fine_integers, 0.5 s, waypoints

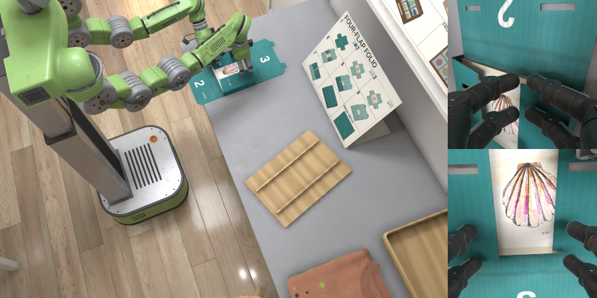R 625 -4 42, 0 3 -100, 1 100 3, 84, tips 18 -50 147, 18 50 147, -18 50 147, -18 -51 147. L 521 57 40, 2 -58 -81, -2 81 -58, 6, tips 18 11 146, 18 -11 147, -18 -10 146, -18 10 147. Base. Camera 264 -984 1538, 9 40 -91, 93 -37 -7
62523,-365,4154,116,31408,413,8413,1842,-5025,14703,1842,4988,14676,-1842,4974,14653,-1842,-5051,14666,52125,5712,3956,-346,29739,-9604,594,1842,1113,14634,1842,-1081,14694,-1842,-1031,14636,-1842,1043,14666,0,0,0

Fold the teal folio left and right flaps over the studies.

62569,-404,2593,130,31381,294,8431,1842,-5028,14705,1842,5014,14676,-1842,4966,14650,-1842,-4916,14661,52058,5702,3673,-374,29812,-9629,674,1842,1124,14637,1842,-1073,14698,-1842,-1009,14597,-1842,1944,14867,15,-22,0
